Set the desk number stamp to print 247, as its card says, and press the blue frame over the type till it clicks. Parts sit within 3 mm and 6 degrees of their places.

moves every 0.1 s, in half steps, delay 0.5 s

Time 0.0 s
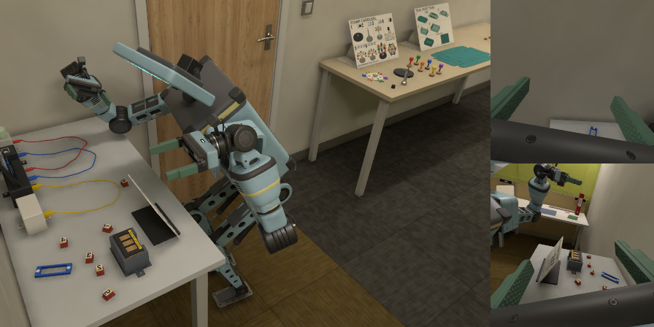C535 R379667564556508417428456447110e376728640 L456640443412506452452506588110e534707456

hold
R500496500 L500496500
R501486501e499482510 L501488501e497490500
R503474500e500468517 L501476501e497478500
R501464501e501456518 L501464501e497468500
R500456500e501450516 L503456500500500500500e500458500
R500448500e500442511 L503446500e501448499
R500446500499500501500e500444508 L500446500e501448499
R500452500e501448507 L499452501e503454500
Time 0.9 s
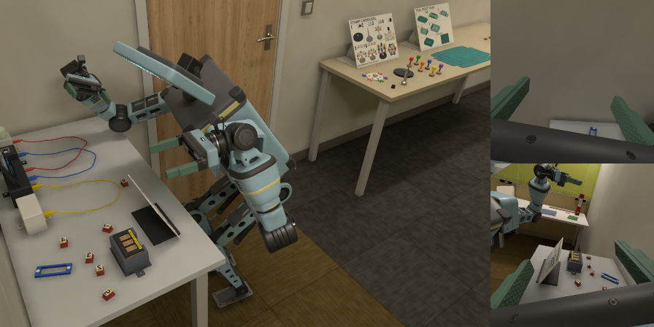C535 R379664564556508417428456447110e376724642 L456637443412506452453506588110e534705456

R500456500e501450507 L500456500e503456500
R500458500e503454506 L500458500e501460501
R500458500e503454506 L500458500499500501500e501460501
R500458500e503454506 L500458500e504460501
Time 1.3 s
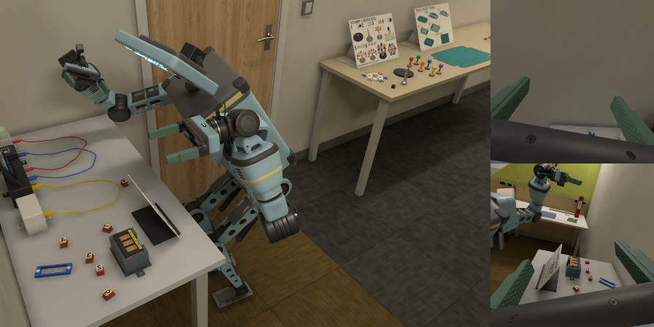C535 R379653565556507417428455447110e376712644 L457626443412506452453506588110e534694456

R500460500e503456506 L500462500e504460501
R501462501e504458504 L501462501e501462501
R501462501e506456506 L501460501e501462501
R500458500e506452506 L500458500e501458501
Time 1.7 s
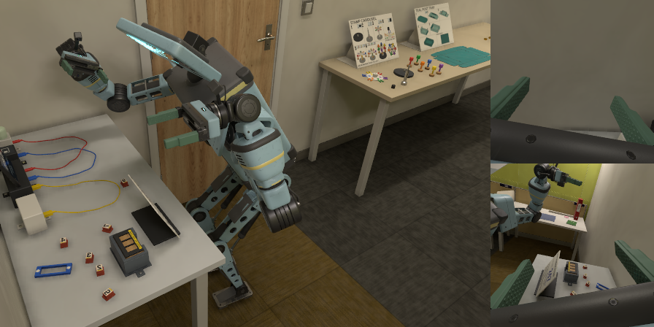C535 R380644565556507417428455447110e376704645 L457618443412506452452506588110e534686456

R500456500e506450506 L500456500e503456503
R500456500e507448507 L500456500e504456501
R500458500e508448508 L500458500e503456503
R497462500e510450507 L497462500e503460503
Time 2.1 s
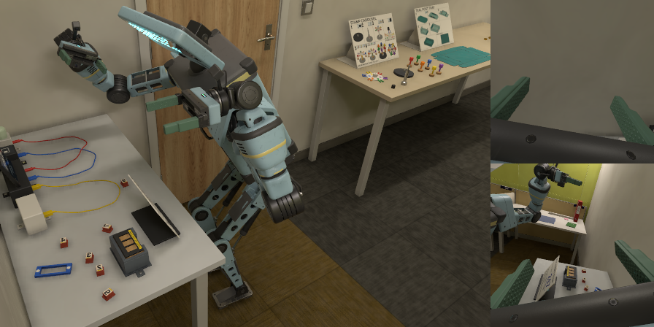C535 R380636565556507418428455447110e377694646 L457609444412505452452506588110e535678456

R497470500e513456510 L497470500e501466504
R497484497e513468510 L496482499501500499500e499478504
R497494497501500499500e507482507 L496494499e496490501
R496504499 L496504499501500499500
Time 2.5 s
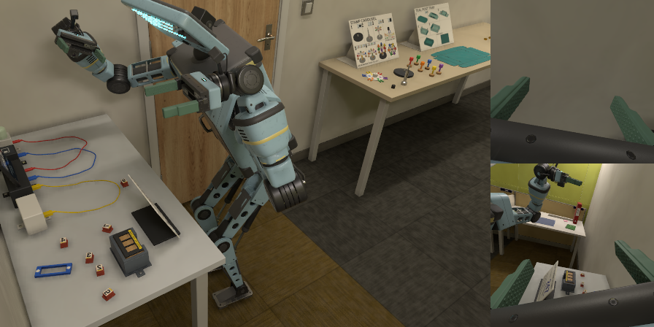C535 R380626565556507417428455447110e378684648 L457599444412505452452506588110e535668456

hold
hold
hold
hold
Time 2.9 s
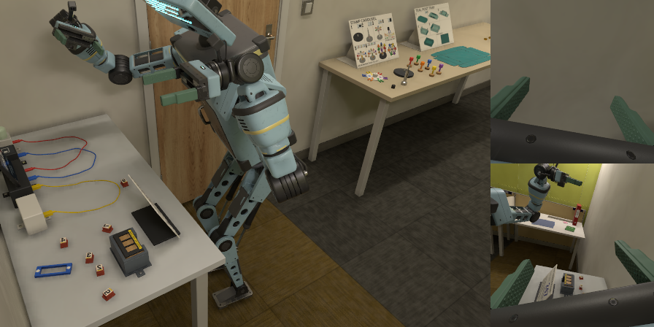C535 R379621564556507418428456447110e381674650 L456594443412506452452506588110e535661457

B500500503
B500500510
B500500519
B500500528
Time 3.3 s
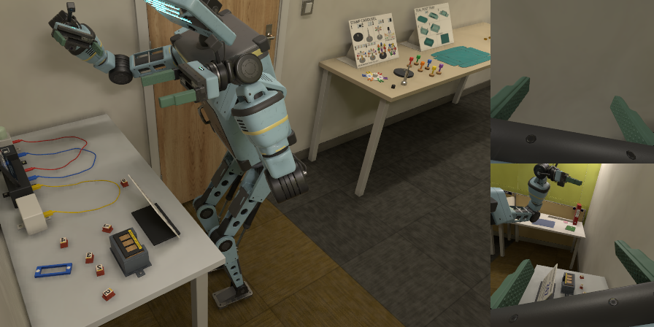C535 R379621564556508418428456447110e381674650 L456594443412506452452506588110e535661457

B500500537
B500500545
B500500552
B500500559
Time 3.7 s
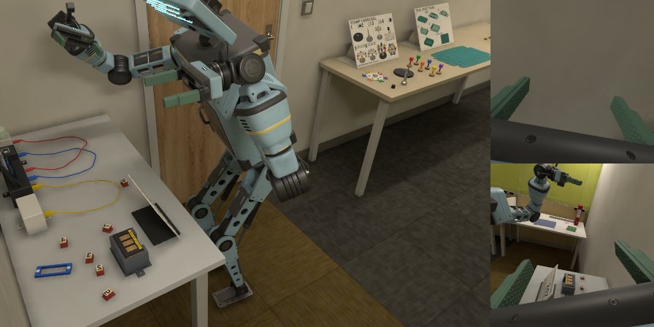C535 R380621561559508419429456445110e379674646 L461594442414506449450506586110e540661458

B500500566
B500500571
B500500575
B500500577
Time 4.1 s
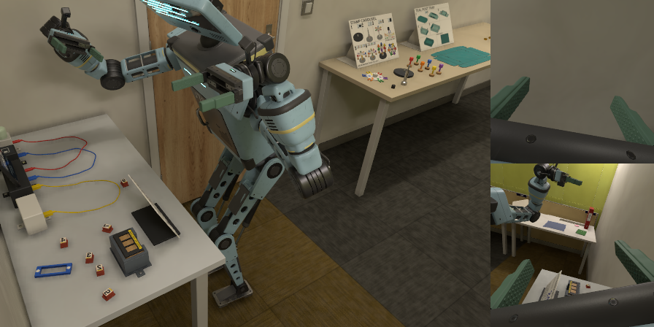C535 R386621546569508428437456436110e374674631 L481594439421506439439506579110e558661465

B500500581
B500500582
B500500581
B500500580
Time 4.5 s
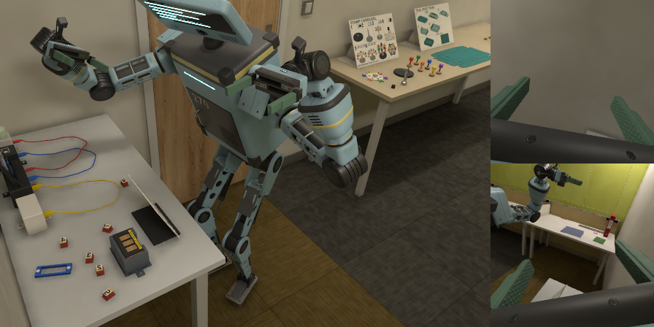C535 R399621524582508444452456424110e370674604 L515594439436506424424506565110e584661480

B500500579
B500500575
B500500572
B500500568
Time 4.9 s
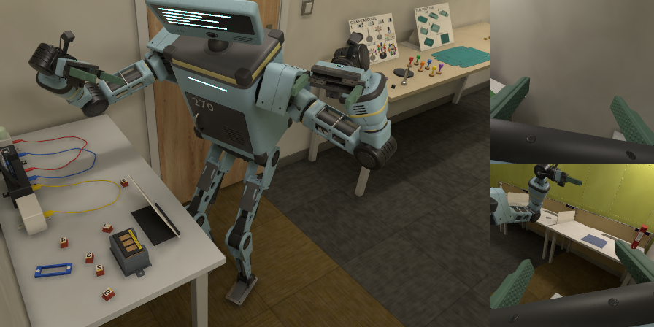C535 R421621502594508466472456415110e373674573 L554594448456506410410506544110e611661505

B500500561
B500500555
B500500547
B500500541
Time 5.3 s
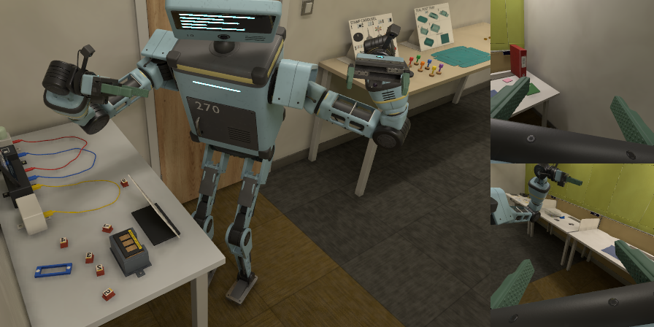C535 R445621487599508488493456411110e382674544 L587594465478506403403506522110e629661534

B500500532
B500500523
B500500513
hold
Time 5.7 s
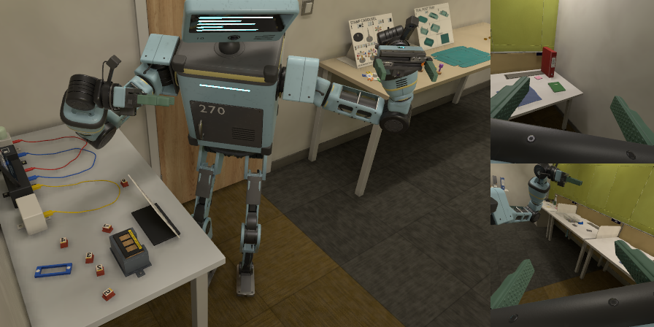C535 R463621480600508503506456410110e391674529 L607594481493506400400506507110e637661552

hold
hold
hold
R498502499
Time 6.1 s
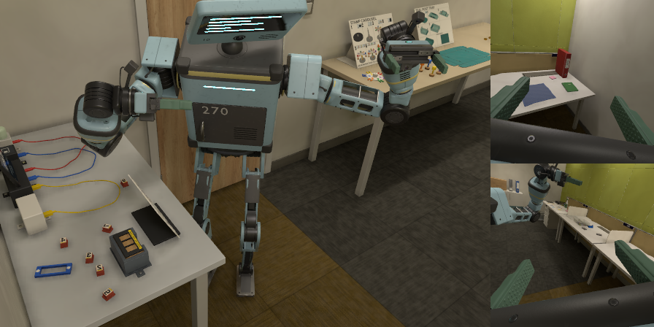C535 R474621478599508513515456411110e399674518 L617594491503506400400506498110e641661568

R490512499503504499500
R475528498504510499500
R453554495511524497500
R435574494518538495494
R427584493525546495500
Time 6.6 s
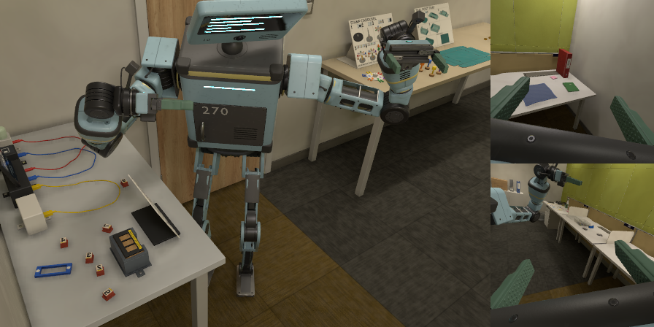C535 R474621478599508512514456411110e399674518 L617594491503506400400506498110e641661568

R423588490527554494488
R428584487529558495500
R430580488529558495489
R432576489529558495500e441504611
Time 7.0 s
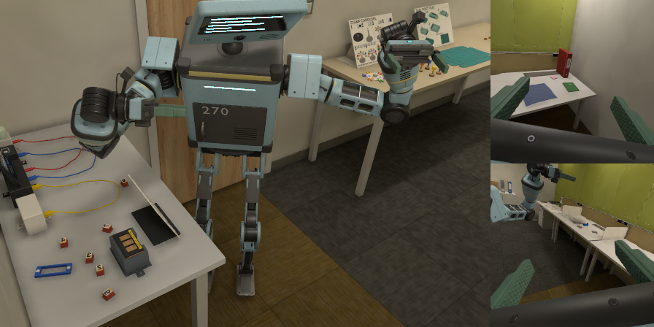C535 R469627477600506503505460409110e393680524 L617594491503506400400506498110e641661568

R434574489529558495490e449490599
R438570490529558495500e458482585
R439568493529556495490e477494566
R439566495529558495500e504524547
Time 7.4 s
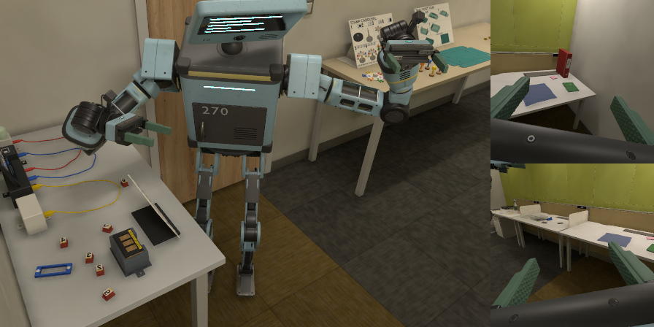C535 R451648475592506460462481409087e372692554 L617594491503506400400506498110e641661568

R437568494529560495490
R435568494530560493500
R432572495530562493493
R434572497530562493500
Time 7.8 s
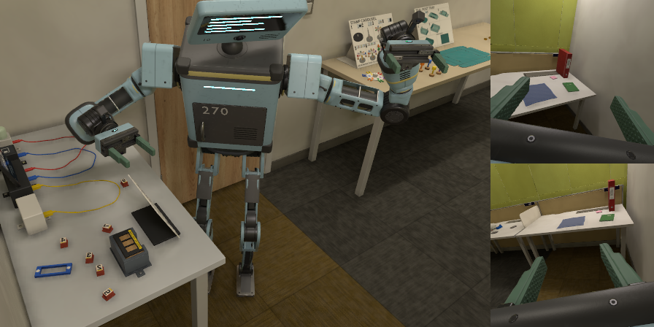C535 R436664473567515427427501432066e364690573 L617594491503506400400506498110e641661568

R437570501529560495500
R447560502527550496500
R460546502520538496500
R468538500516530497500e516510482
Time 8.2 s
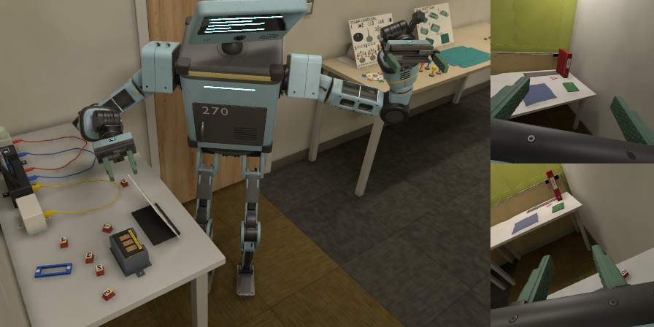C535 R423678472532530410406516471047e371702578 L617594491503506400400506498110e641661568

R472536502516528497500e468464483
R470540503518530497500e415404477
R456546505520536498500e415392470
R449554509520542496500e455428469
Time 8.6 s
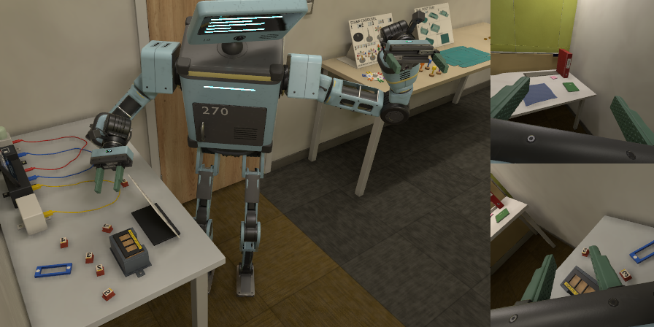C535 R410691472498546411403521513046e380710575 L617594491503506400400506498110e641661568

R446562510523546493500e491470468
R440574510528552492500e506488462
R433588512530558493500e505486458
R429594513529558495500e504478455
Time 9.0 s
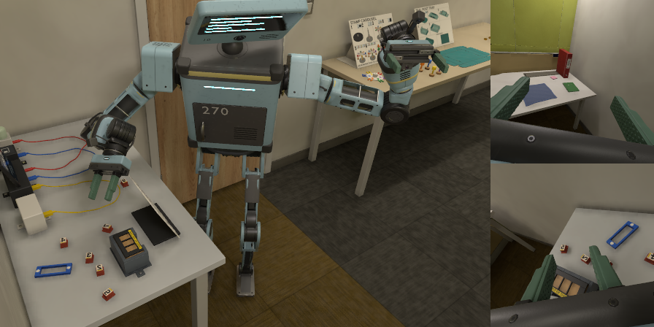C535 R405698473483555418408520533046e372701572 L617594491503506400400506498110e641661568

R434592510525552495500e502476461
R445584507520542496500e505480466
R459566504514526496500e505488477
R473542498507512498500
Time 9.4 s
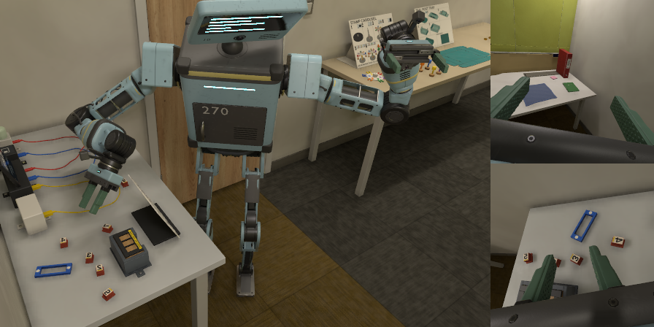C535 R391714475457571444430514570046e367690563 L617594491503506400400506498110e641661568

R487524496
hold
hold
hold
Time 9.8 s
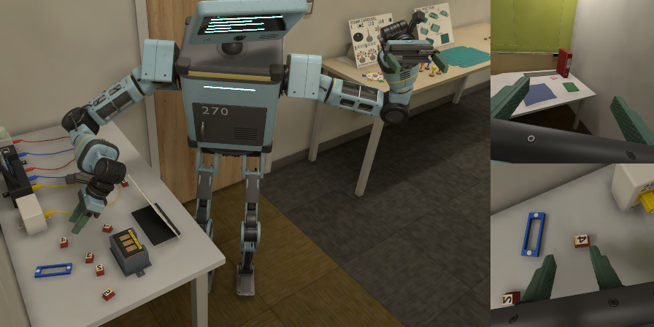C535 R378732477445579472458502591046e367686557 L617594491503506400400506498110e641661568

R492506499
R482516498498502499500
R478522497498504499500
R478526495
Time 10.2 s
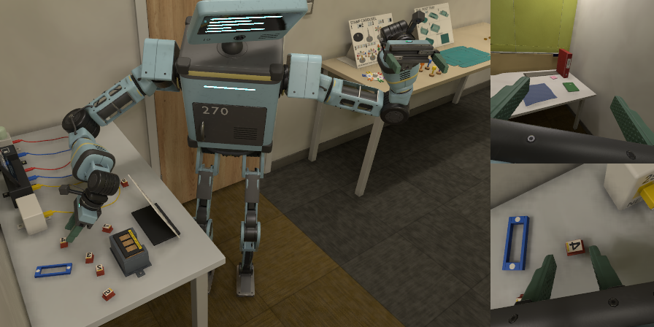C535 R375738476444580478463500593046e368687556 L617594491503506400400506498110e641661568

R483522494
R489516496
R494508498
hold
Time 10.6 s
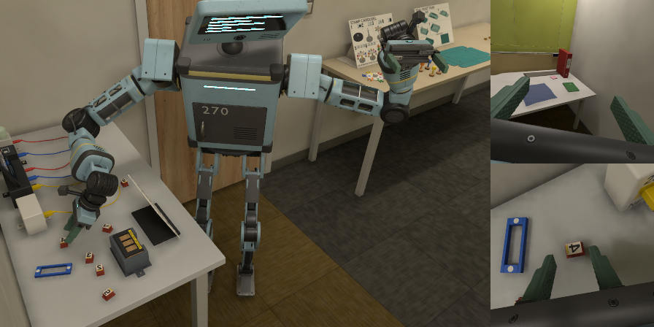C535 R372740476444580478464500593046e368687556 L617594491503506400400506498110e641661568

hold
hold
R498502499500500500495
R496504499500500500460
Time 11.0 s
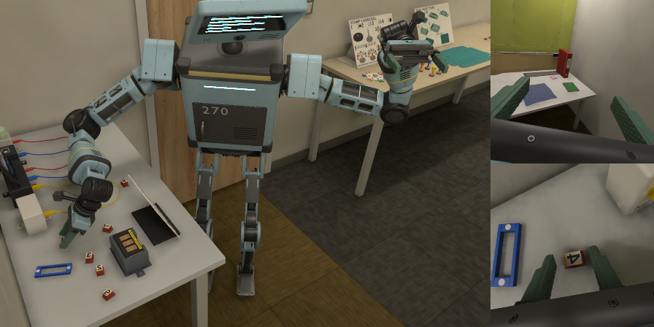C535 R369745475444580478464500593046e369688556 L617594491503506400400506498110e641661568

R498504499500500500460
R500502500500500500473
hold
hold
hold
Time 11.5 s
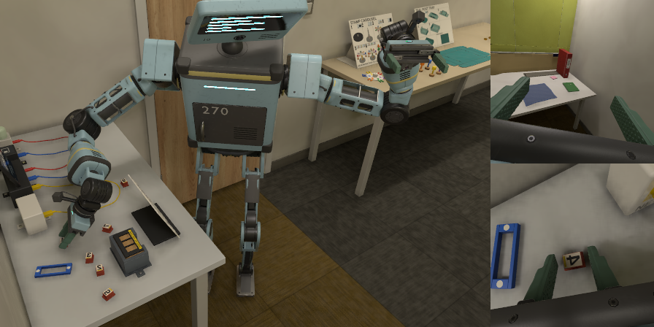C535 R369745475444580478464500593035e369688556 L617594491503506400400506498110e641661568

R500486500
R503468499500496500500
R517454493500478500500
R535454488502458501500
R549456484500446500500
R561460482500438500500
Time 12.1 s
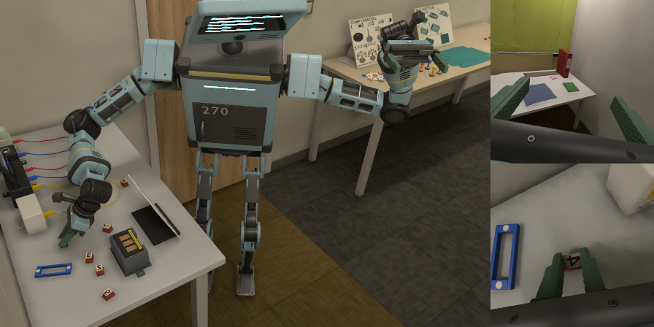C535 R369745475444580478464500593023e368688556 L617594491503506400400506498110e641661568

R562464482500436500500
R562468482500436500500
R564472483498438499500
R566474485499438497500e485472508
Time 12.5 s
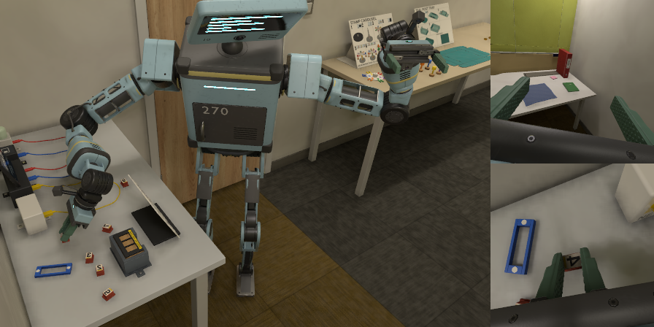C535 R374736473450580467445500583023e364683559 L617594491503506400400506498110e641661568

R568474486501436498500
R568474486500436500500
R571476487500436500500
R573478490500436500500
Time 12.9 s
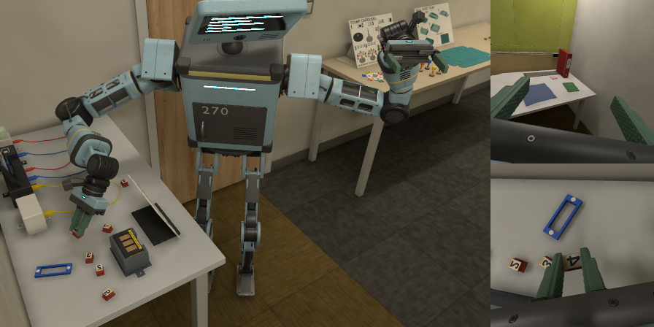C535 R388728469470580448413499549023e361678562 L617594491503506400400506498110e641661568

R580480488500436500500
R581484488500438500500
R573494490500448500500
R559502494498458499500
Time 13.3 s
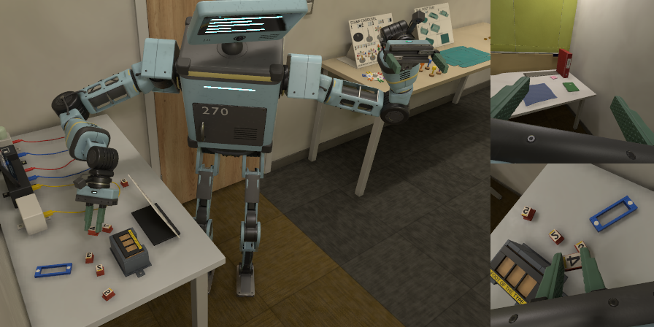C535 R402723466498580440400500503023e359674562 L617594491503506400400506498110e641661568

R532512498500474500500
R511516499500488500500
R503512499500494500500
hold
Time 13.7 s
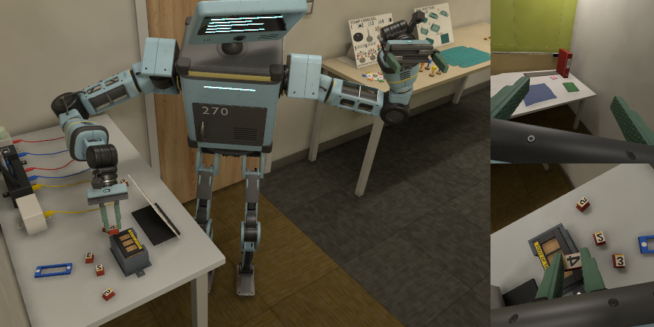C535 R417719464522580444407500463023e361674558 L617594491503506400400506498110e641661568

hold
hold
R497510501
R495522503e499500504
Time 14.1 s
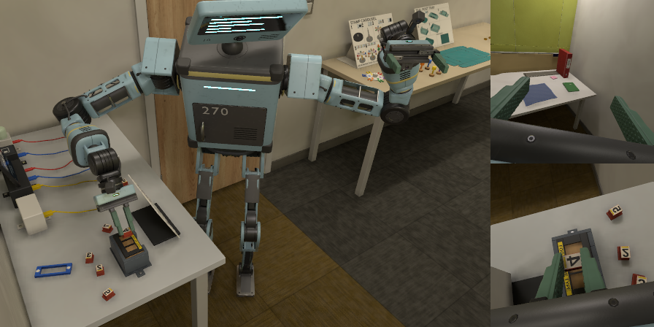C535 R426721463534580450417500444023e363676554 L617594491503506400400506498110e641661568

R497528503e499502504
R498524499
R500520500
R500514500
R500510500
